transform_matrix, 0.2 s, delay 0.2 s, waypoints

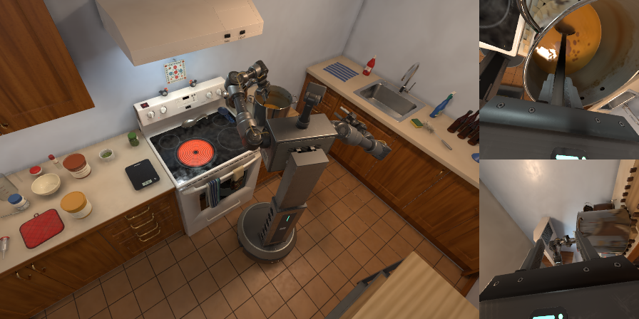R 418 -532 1174, 70 64 32, 29 16 -95, 60. L 582 6 1222, 1 -35 -93, 63 -73 28, 21. Base. Camera -791 603 2302, 60 -20 -78, -22 -97 7
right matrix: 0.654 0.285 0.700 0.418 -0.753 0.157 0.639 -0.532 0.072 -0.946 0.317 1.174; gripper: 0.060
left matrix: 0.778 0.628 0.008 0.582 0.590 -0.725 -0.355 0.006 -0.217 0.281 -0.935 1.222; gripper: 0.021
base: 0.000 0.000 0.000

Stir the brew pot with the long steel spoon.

right matrix: 0.654 0.285 0.701 0.418 -0.753 0.157 0.639 -0.533 0.072 -0.946 0.317 1.174
left matrix: 0.740 0.661 -0.124 0.544 0.594 -0.729 -0.339 0.010 -0.315 0.177 -0.933 1.233; gripper: 0.000
